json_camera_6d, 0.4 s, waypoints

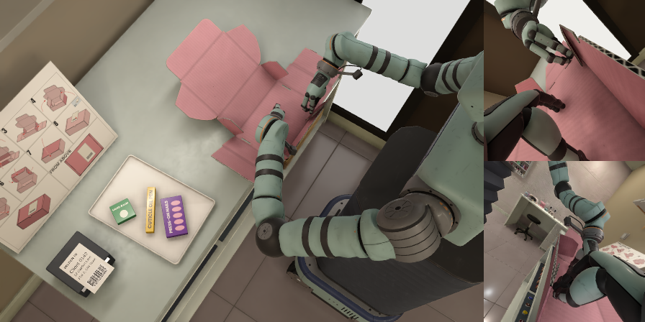R 202 -151 1489, -14 69 71, -67 46 -58, 0, tips 11 33 104, 18 39 104, 3 40 105. L 87 -102 1493, -21 28 94, -35 87 -34, 81, tips 13 12 103, 18 -86 105, 3 -90 105. Base. Camera 2162, 2 -39 -92
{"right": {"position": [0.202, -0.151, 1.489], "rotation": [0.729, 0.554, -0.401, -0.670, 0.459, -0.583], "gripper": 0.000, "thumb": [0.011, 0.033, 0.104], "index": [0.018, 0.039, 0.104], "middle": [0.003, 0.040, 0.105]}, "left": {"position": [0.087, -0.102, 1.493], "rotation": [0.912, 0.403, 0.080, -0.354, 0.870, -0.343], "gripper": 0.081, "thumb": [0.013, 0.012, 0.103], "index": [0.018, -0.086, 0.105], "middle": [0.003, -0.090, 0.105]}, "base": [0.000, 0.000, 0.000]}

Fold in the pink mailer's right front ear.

{"right": {"position": [0.199, -0.159, 1.492], "rotation": [0.725, 0.560, -0.402, -0.673, 0.449, -0.588], "gripper": 0.000, "thumb": [0.011, 0.030, 0.104], "index": [0.020, 0.047, 0.106], "middle": [0.003, 0.045, 0.106]}, "left": {"position": [0.086, -0.095, 1.505], "rotation": [0.912, 0.403, 0.077, -0.355, 0.869, -0.344], "gripper": 0.072, "thumb": [0.018, -0.002, 0.106], "index": [0.019, -0.073, 0.108], "middle": [0.003, -0.090, 0.105]}, "base": [0.000, 0.000, 0.000]}
